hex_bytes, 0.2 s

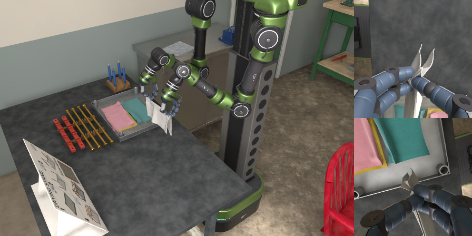R -150 931 1409, 0 100 0, 92 0 40, 0, tips 0 6 140, 12 9 144, -12 9 145. L -36 930 1254, 0 100 0, -83 0 -56, 0, tips 0 6 141, 12 -7 144, -12 -5 145. Base. Camera 1918, 0 61 80, 100 0 0

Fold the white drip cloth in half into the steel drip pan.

8097FD802800800800FFF8008008008008008008008008007F47FE7FF800800800FFF8008008008008008008008008007F250A800
